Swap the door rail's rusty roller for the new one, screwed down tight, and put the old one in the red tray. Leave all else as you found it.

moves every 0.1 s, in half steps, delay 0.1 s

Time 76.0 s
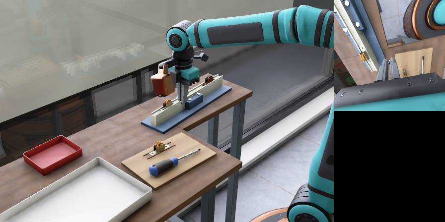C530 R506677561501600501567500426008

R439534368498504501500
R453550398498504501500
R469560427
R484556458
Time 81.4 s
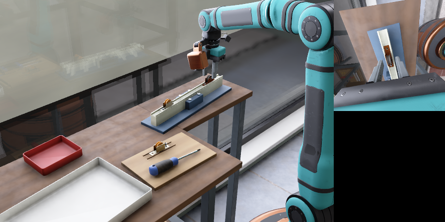C530 R539687635499600499575500434034

R502510499502500499466
hold
hold
R499498498
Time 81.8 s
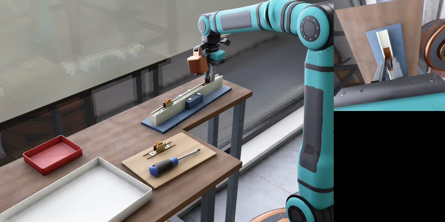C530 R539691635500600500576500435015

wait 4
R499498498
hold
hold
R499482498
R497464495
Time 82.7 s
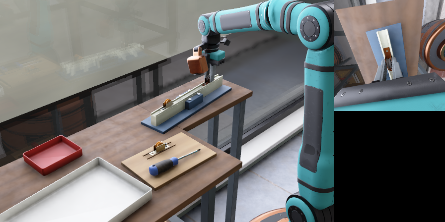C530 R539690635500600500576500435015

R481442481501494502500
R458432463501490502500
R426438438500482500500
R399454417500476500500
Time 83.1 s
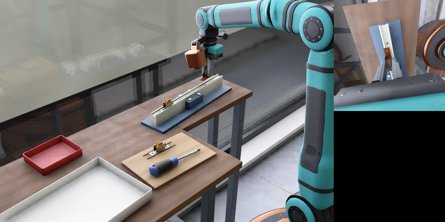C530 R533681630500600500579500438015

R379472401500470500500
R372484393498466501500
R370492390498464501500
R368496391498462501500
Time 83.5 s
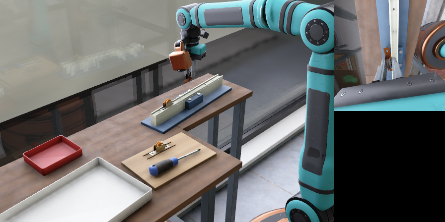C530 R515677616501600500587500451015

R367498389498460501500
R367498389498458501500
R368498391498458501500
R370498390499456503500
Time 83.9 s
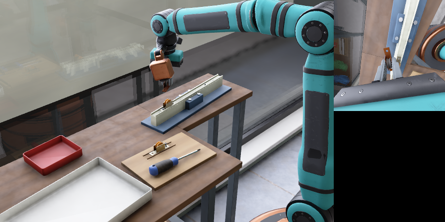C530 R491677596501600500597499475015

R368498391499456503500
R370498390498456501500
R368498391498456501500
R368500391498456501500
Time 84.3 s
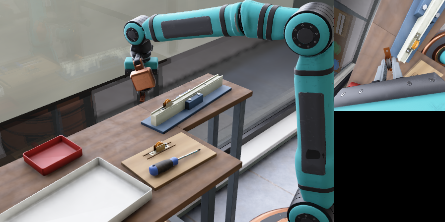C530 R469677578501600500600499500015

R368498391498456501500
R370498390498456501500
R370498393498458501500
R370498393498460501500
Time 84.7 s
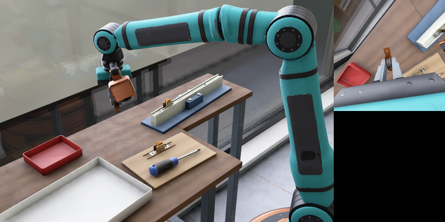C530 R447677560501600500597499525015

R370502393498462501500
R371504392499464503500
R376512396499466503500
R385518402499470503500
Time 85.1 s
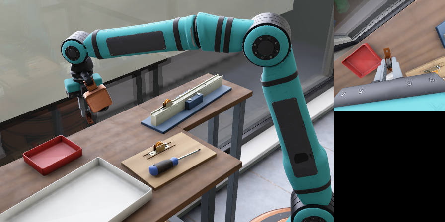C530 R425678543500600500590500544015

R404530421498476501500
R426538438498482501500
R454540460498488501500
R475534478500492500500
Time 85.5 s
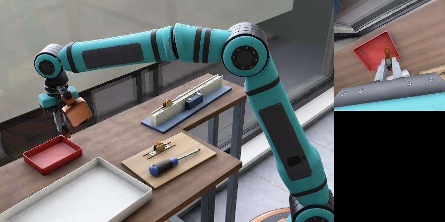C530 R411684531500600500584500555015

R492520491
hold
hold
hold
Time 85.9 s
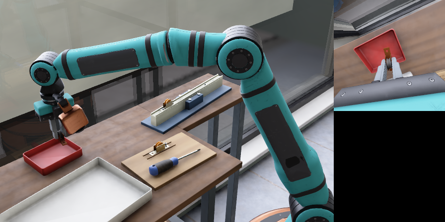C530 R410687530501600500583500556015

hold
hold
R503496501
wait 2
R493508497
R480522491
R467544485
R462558484
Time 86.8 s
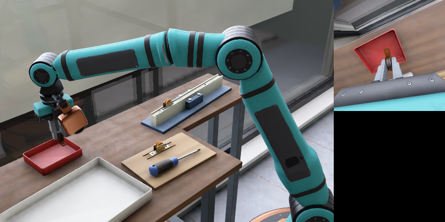C530 R409688530501600500583500556015

R471560487
R481552493
R492538495499500503500
R498526497
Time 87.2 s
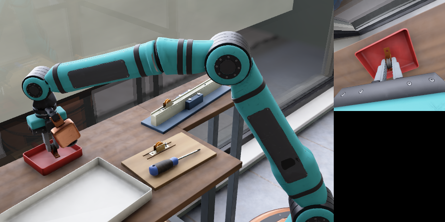C530 R403699528501600500583499556015

R502516499
R502506499500500500519
hold
hold
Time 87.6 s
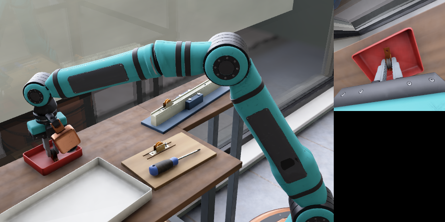C530 R403702527500600500583500556033

hold
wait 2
R503480501
R504458500
R514426500500510500500
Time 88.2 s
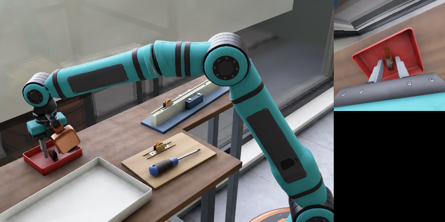C530 R403701527500600500583500556034

R531402500500522500500
R568398503500538500500
R605408505500552500500
R639432508500564500500
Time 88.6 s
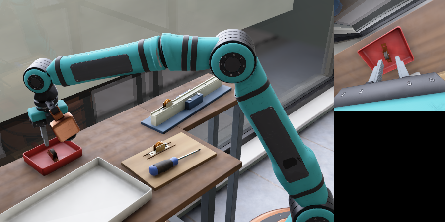C530 R407689527500600500588500548034

R656456509500570500500
R663476509500576500500
R665488508500580500500
R667494507500582500500
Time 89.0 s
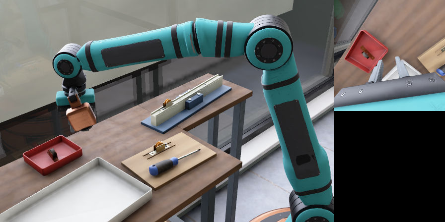C530 R434680529500600500600500505034

R668496508500582500500
R668500508500580500500
R665504508500578500500
R658514508499570498500
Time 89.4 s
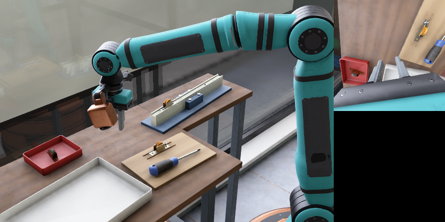C530 R461680530499600500591501459034

R646524508499562498500
R616536505499548498500
R589544503502538499500
R555544501502524499500
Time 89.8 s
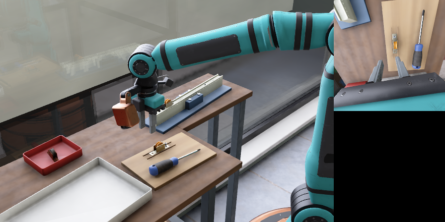C530 R484685532500600499572500430034

R531536500500516500500
hold
R504508500
R503500501
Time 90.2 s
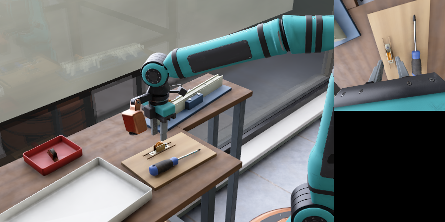C530 R489691532500600500565500424034

hold
hold
R502514499
R502528499
R502540499
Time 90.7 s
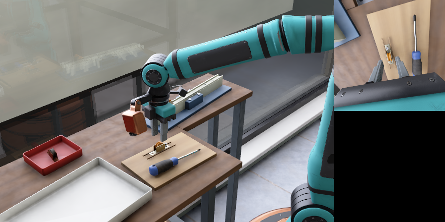C530 R489692532500600500565500424034

R502542499
R502536499
R502528499
R502514499
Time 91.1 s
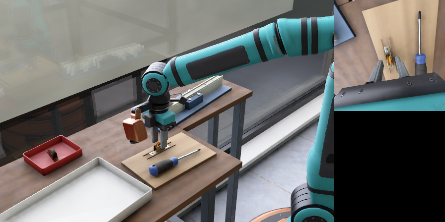C530 R489699532500600500565500424034

R503506501500500500466
hold
hold
hold
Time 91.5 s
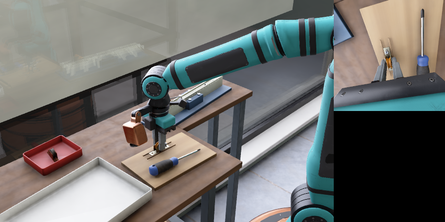C530 R489700532500600500565500424015

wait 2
R502482499
R503464501
R505434504
R510412515501498502500
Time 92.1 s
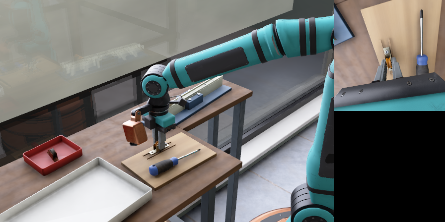C530 R489698532500600500565500424015

R524396542
R538394573500496500500
R553412604500496500500
R564436625502494499500
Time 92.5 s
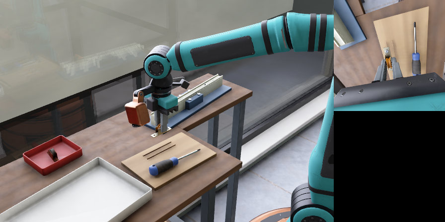C530 R493681540499600499566500425015

R570462638502494499500
R572480646502494499500
R573490648502494499500
R573496648503494498500
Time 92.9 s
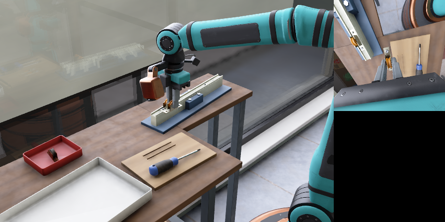C530 R503675562499600499569500427015

R575498647503494498500
R576500648503494498500
R576500648502494499500
R576500648502494499500
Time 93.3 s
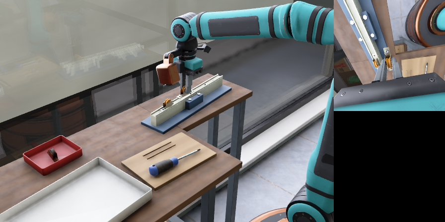C530 R515675586499600499571500430015

R573500648502494499500
R573502648502494499500
R573506648502494499500
R573512643
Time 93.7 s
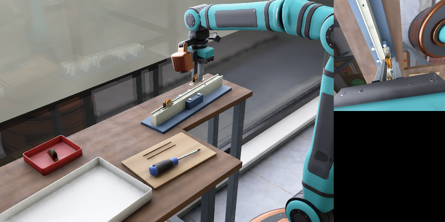C530 R527675611499600499574500432015

R566524629503496498500
R556534609
R538546573
R522552543502498499500
